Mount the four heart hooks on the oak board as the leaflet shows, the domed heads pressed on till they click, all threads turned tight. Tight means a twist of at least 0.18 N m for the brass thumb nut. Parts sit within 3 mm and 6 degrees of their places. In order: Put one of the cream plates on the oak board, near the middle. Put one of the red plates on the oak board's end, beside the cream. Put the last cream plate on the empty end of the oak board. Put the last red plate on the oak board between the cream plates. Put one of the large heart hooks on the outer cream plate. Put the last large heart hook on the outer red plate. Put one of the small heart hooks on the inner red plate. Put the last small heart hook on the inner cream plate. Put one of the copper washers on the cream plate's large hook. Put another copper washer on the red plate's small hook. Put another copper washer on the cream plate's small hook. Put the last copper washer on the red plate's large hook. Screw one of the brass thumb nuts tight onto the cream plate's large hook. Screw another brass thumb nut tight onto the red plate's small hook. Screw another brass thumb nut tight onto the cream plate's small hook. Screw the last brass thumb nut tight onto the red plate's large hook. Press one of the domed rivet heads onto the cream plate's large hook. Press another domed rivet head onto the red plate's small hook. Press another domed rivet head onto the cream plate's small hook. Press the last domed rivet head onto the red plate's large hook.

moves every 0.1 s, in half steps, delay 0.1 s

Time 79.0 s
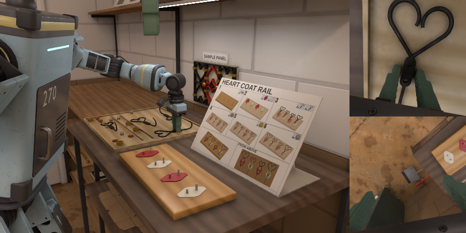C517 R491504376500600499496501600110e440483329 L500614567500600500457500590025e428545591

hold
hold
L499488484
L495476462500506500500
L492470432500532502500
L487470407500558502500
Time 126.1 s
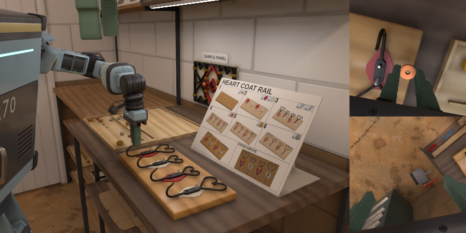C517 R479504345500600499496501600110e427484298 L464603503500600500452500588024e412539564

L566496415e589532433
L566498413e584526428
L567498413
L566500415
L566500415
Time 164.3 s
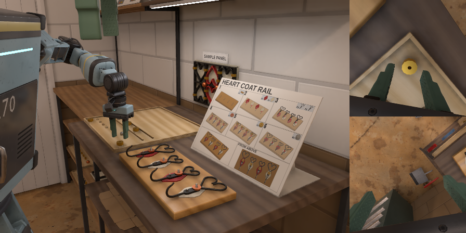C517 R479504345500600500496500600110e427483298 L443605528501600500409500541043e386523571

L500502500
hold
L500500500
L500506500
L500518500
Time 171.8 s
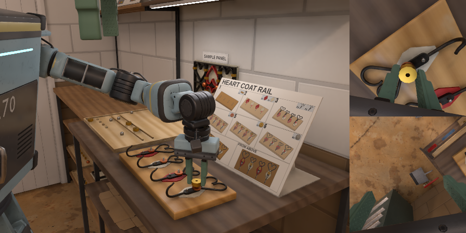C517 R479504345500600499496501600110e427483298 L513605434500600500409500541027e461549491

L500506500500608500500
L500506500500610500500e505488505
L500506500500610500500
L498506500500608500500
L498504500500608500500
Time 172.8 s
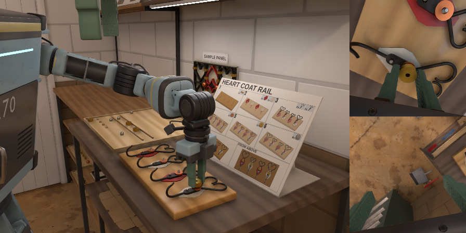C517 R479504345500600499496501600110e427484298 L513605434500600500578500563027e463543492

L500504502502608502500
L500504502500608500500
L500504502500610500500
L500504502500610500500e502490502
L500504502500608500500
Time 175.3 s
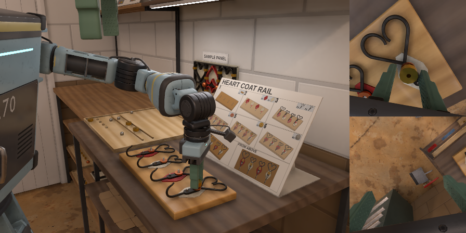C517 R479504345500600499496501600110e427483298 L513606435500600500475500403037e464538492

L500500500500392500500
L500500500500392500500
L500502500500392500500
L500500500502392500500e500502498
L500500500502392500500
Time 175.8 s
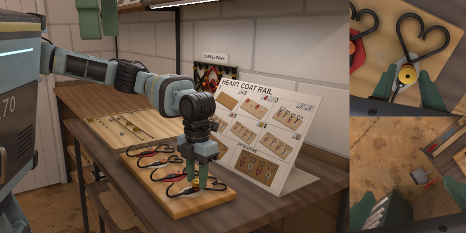C517 R479504345500600499496501600110e427483298 L513606434500600499563500422037e463541492

L500500500500392500500
L498502500500390500500
L500500500500390500500e498504498
L500500498500392500500
L500500500500392500500
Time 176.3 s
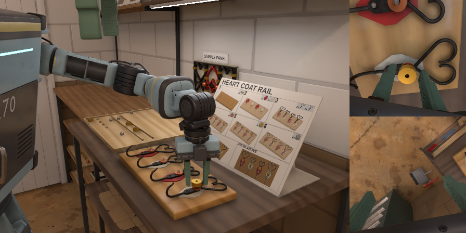C517 R479504345500600499496501600110e427483298 L513606434500600500599500514037e463542492

L498502500500392500500
L500500500500392500500
L500500500500392500500e498506498
L500502500500392500500
L500500500500392500500
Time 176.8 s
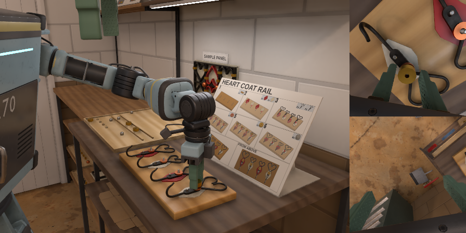C517 R479504345500600499496501600110e427483298 L513606435500600500529500596037e462545492

L500502500500392500500
L500500500500392500500e498508498
L500500500500392500500
L500500500502390500500
L498502500502392500500
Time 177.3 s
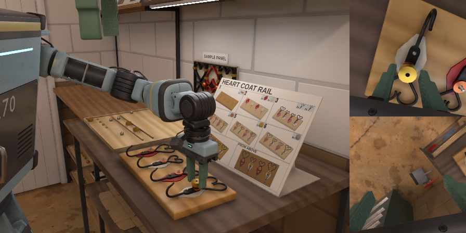C517 R479504345500600499496501600110e427483298 L513606434500600500433500574037e461548491

L500500500500392500500e498512498
L500500500500392500500
L500500500500396500500
L500500498500422498500
L500500500502454500482
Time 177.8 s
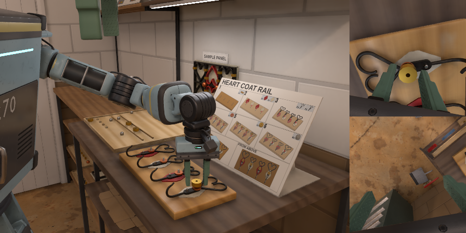C517 R479504345500600499496501600110e427484298 L513606435500600500401499485037e459552490

L500500500500492500500
L500500500500528500500e503490504
L500500500500566500500
L500500500500596500500
L500500500500608500500
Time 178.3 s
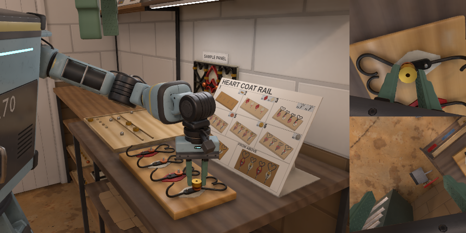C517 R479504345500600499496501600110e427483298 L513606434500600500400500507027e459551490

L500500500500610500500e507484507
L500500500500610500500
L500500500500610502500
L498500500500610502500
L498500500500610500500e505484505
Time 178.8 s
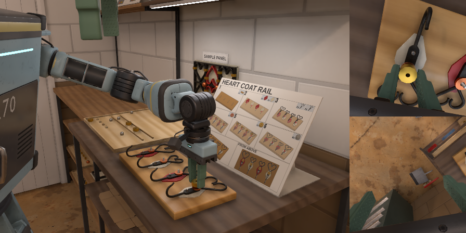C517 R479504345500600499496501600110e427484298 L513606434500600500456500590027e461548491

L498500500500610502500
L498500502500610502500
L498500502500610500500
L498500502500610500500
L498500502500610502500e504486501
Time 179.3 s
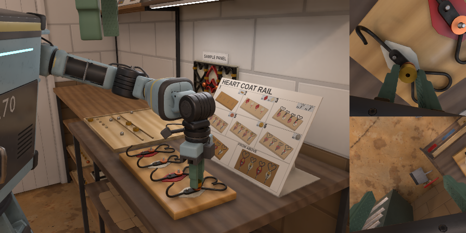C517 R479504345500600500496500600110e427483298 L513606434500600500556500583027e462545492

L498500502500610502500
L498500502500610502500
L500500502500610500500
L500500502500610500500e504486501
L501500504500610500500
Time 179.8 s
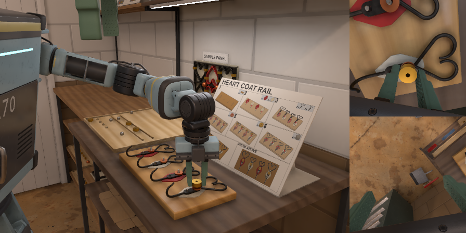C517 R479504345500600499496501600110e427483298 L513606434500600500600500493027e462542492

L501500504500610500500
L501498504502610500500
L501498504502610500500
L500498502500608500500e504488499
L502498502500608500500
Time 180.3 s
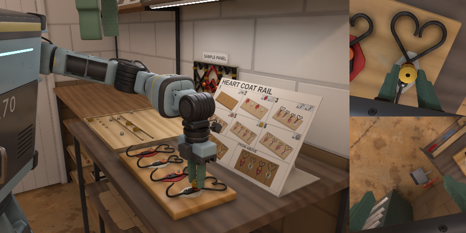C517 R479504345500600499496501600110e427483298 L513606434500600500544500410027e463540492

L502498502500610500500
L502498502500610500500
L502498502500606500500
L502498502500580500500e502490500
L502498502500548500500
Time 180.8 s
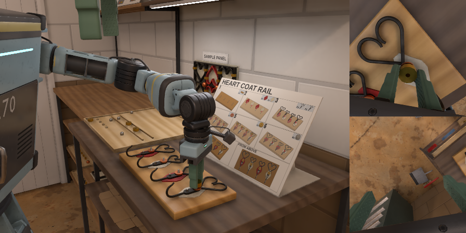C517 R479504345500600499496501600110e427483298 L513606434499600500448500415027e463539492

L502498502500522500500
hold
hold
L502498502500484498510
L502498502500464498509
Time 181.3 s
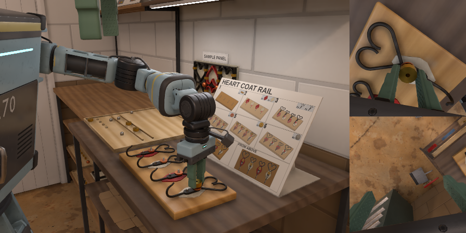C517 R479504345500600499496500600110e427483298 L513606434499600500437500423027e464538492

L500498500500432500500
L500500498500404500500
L500500498500392500500e500502498
L500500500500392500500
L500500500500390500500
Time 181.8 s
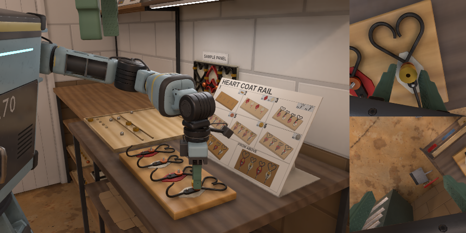C517 R479504345500600499496501600110e427483298 L513606434500600500510500400036e463539492

L498502500500390500500
L500500500500390500500e500504500
L500500500500390500500
L500500500500390500500
L500500500500390500500
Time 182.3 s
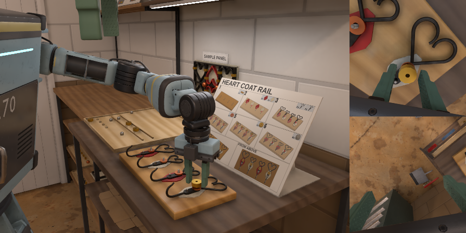C517 R479504345500600499496501600110e427484298 L513606434500600500591500459036e463541493

L500500500500390500500e500504498
L500500500500390500500
L500500500500390500500
L500500500500390500500
L500500500500390500500
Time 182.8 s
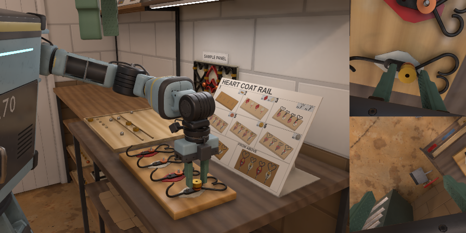C517 R479504345500600499496501600110e427483298 L513606434500600500581500558036e462543492

L500500500500390500500e497504496
L500500500500392500500
L500498500500392500500
L498502498500390500500
L500500500500390500500e500510498
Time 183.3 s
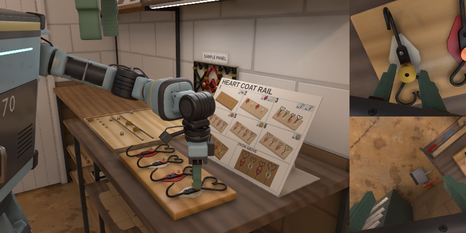C517 R479504345500600499496501600110e427483298 L513606435500600500491500600036e461546491

L500500500500390500500
L500500500500390500500
L500500500500390500500
L500502500500390500500e495510497
L500500500500390500500
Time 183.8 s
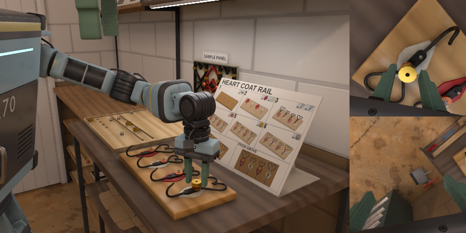C517 R479504345500600499496501600110e427483298 L513606434499600500409500541036e460550490

L500500500502396500500
L500502500502422500500
L500500500500454498483
L500498500500492498500
L500500500500528500500
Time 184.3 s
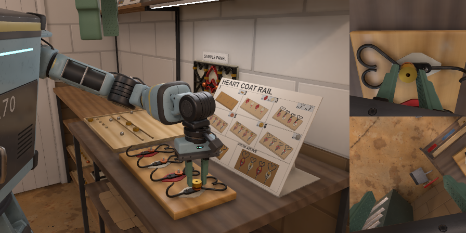C517 R479504345500600499496500600110e427483298 L513606434500600500404500473027e459552489

L500500500500566500500e507486505
L500500500500596500500
L500500500500608500500
L500500500500610500490
L500500500500610500500e507484505
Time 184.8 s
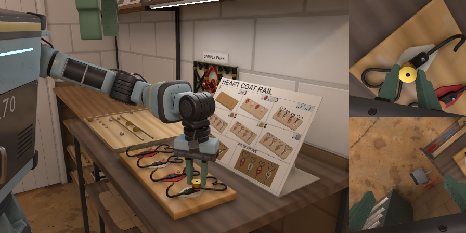C517 R479504345500600499496501600110e427483298 L513606434500600500412500547027e460550490

L500500500500610500500
L500500500500610500500
L498500500500610500500
L498500500500610500500e505484503
L498500502500610502500
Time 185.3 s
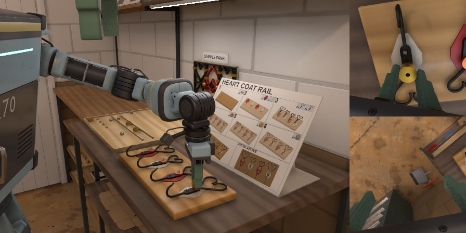C517 R479504345500600499496501600110e427484298 L513606434500600500496500600027e461547492

L498500502500610502500
L498500502502610500500
L500500502500610500500
L500498502500610500500e504486501
L500498502502610500500
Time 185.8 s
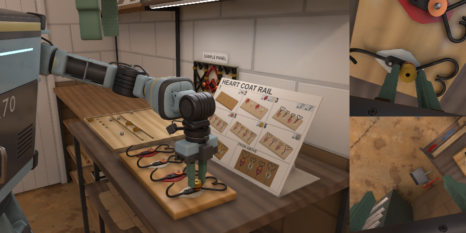C517 R479504345500600499496500600110e427483298 L513606434500600499585500553027e462544492

L500498502502610500500
L500498502502610500500
L500498502500610500500e505486503
L500498502500610500500
L500498502500610500500
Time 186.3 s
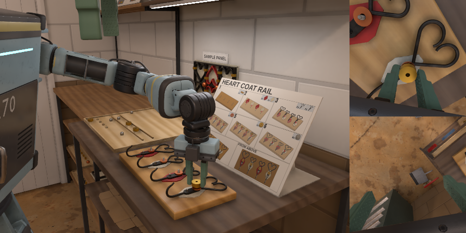C517 R479504345500600499496501600110e427483298 L513606434500600500588500453026e463541492

L500498502500610500500
L500498502500610500500
L502498502500610500500e502488500
L502498502500610500500
L502498502500610500500
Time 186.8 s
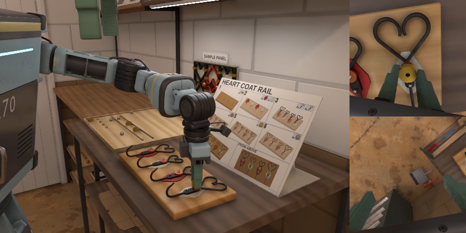C517 R479504345500600499496501600110e427483298 L513606434499600500504500400026e463539492

L502498502500604498500
L502498502500578498500
L502498502500548500500e502490500
L502498502500524500500
hold
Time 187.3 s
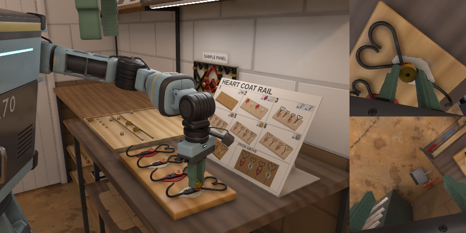C517 R479504345500600499496501600110e427483298 L513606434500600500437500423026e464538492

hold
L502498502500482500510
L502496502500462500500
L500498498500432500500
L498502498500406500500
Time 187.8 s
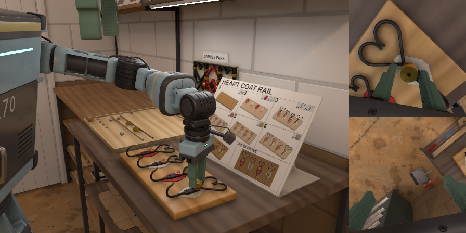C517 R479504345500600499496501600110e427483298 L513605435500600500452500412036e464537492

L498502498500392500500e500504500
L500500500500390500500
L502498500502390498500
L500500500502390500500
L500500500500390500500
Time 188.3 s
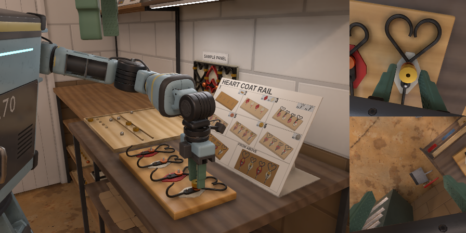C517 R479504345500600499496501600110e427483298 L513606434500600500549500413036e463539492

L500500500500390500500e498504502
L500500500500390500500
L500500500500390500500
L500500500500390500500
L500500500500390500500e498504500
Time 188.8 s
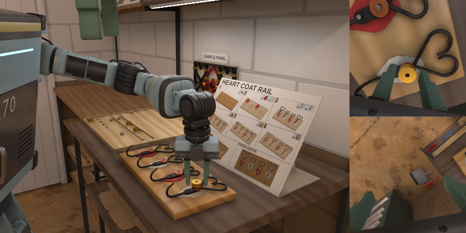C517 R479504345500600499496501600110e427484298 L513606434500600500600500500036e463542492

L498500500500390500500
L500500500500390500500
L500502500500392500500
L500500500502390500500e498506498
L500500500500390500500
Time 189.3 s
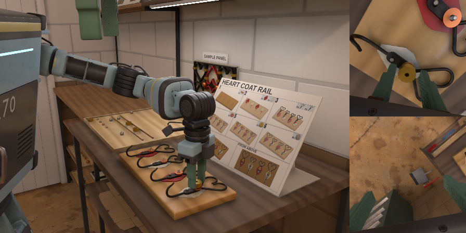C517 R479504345500600499496501600110e427484298 L513606435500600500551500586036e462544492

L500500500500390500500
L500500500500390500500
L500500500500390500500e497508496
L500500500500392500500
L500500500500392500500
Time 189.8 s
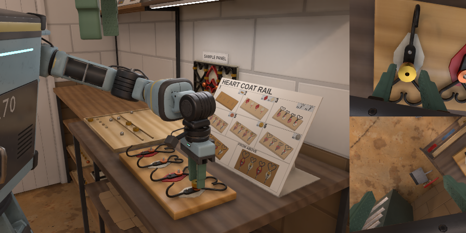C517 R479504345500600499496500600110e427484298 L513606435500600500451500587036e461547491

L498502498500390500500
L500500500502390500500e495510497
L500500500502390498500
L500498500500394498500
L500502500500422500500
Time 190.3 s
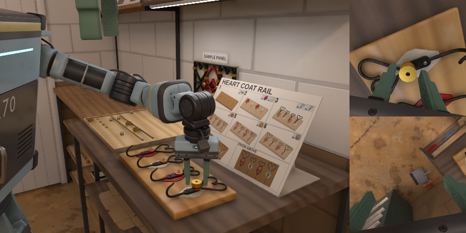C517 R479504345500600499496501600110e427483298 L513606434500600500400500502036e460550490

L502500500500454500482
L500500500500492500500
L498500500500528500500
L500500500500566500500e505484505
L500500500500596500500
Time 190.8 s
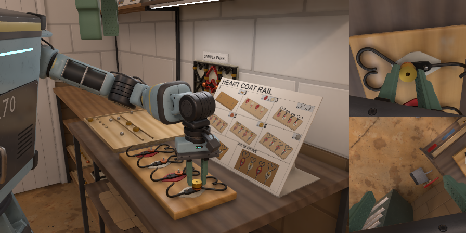C517 R479504345500600499496501600110e427483298 L513606434500600500401500489026e459552490

L500500500500608500500
L500500500500610500490
L500500500500610500500e507484507
L498500500500610500500
L498500500500610500500
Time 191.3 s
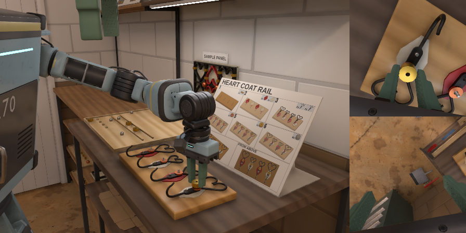C517 R479504345500600499496501600110e427483298 L513606434500600500438500579026e461548491

L498500500500610500500
L498500500500610500500
L498500500500610500500e504484501
L498500502500610502500
L498500502500610502500
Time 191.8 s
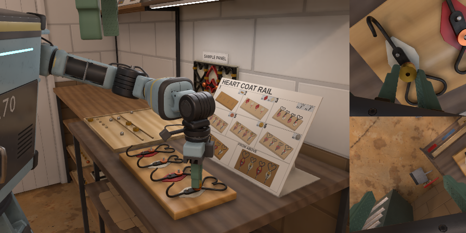C517 R479504345500600499496500600110e427483298 L513606434500600499538500593026e462545492

L498500502502608500500
L498500502502608500500e505488503
L498500502500610500500
L500498502500610500500
L500498502502610500500
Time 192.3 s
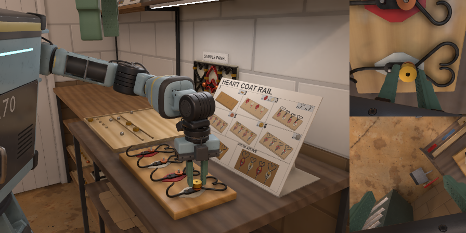C517 R479504345500600499496501600110e427483298 L513606434500600499599500514026e463542492

L500498502502610500500e504486499
L500498502502610500500
L500498502502610500500
L500498502500610500500
L500498502500608500500
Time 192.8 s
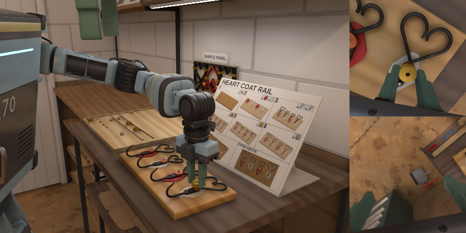C517 R479504345500600499496501600110e427484298 L513606434500600500562500421026e463540492

L500498502500608500500e502488500
L500498502500610500500
L500498502500610500500
L500498502500606500500
L500498502500580500500
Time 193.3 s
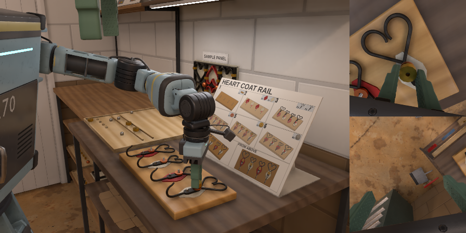C517 R479504345500600500496500600110e427483298 L513606434500600500474500404026e463538492

L500498502500550500500e504490499
L500498502500522500500
L500498502500506500500
hold
hold
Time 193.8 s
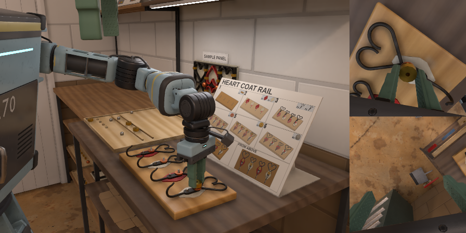C517 R479504345500600500496500600110e427483298 L513606434500600500436500423026e464537492

L500498502500484500510
L500498502500464500500
L500498500500432500500
L500500498500406500500
L500502498500396500500
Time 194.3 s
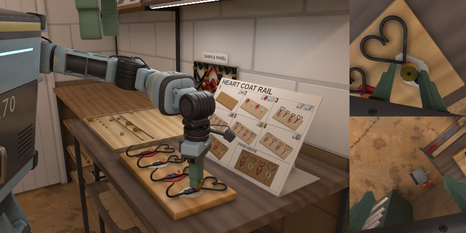C517 R479504345500600499496501600110e427483298 L513605435500600500469500405036e464538493

L500502498500394500500e500502498
L500500500502392500500
L500498500502392500500
L500500500500394500500
L500500500500394498500
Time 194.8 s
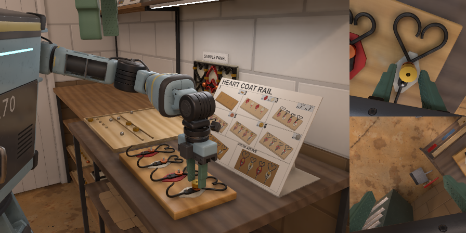C517 R479504345500600499496501600110e427483298 L513606434500600500564500423036e463539492

L500500500500394500500e500504502
L500500500500394500500
L500500500500392500500
L500500500500392500500
L500500500500394500500e498504498
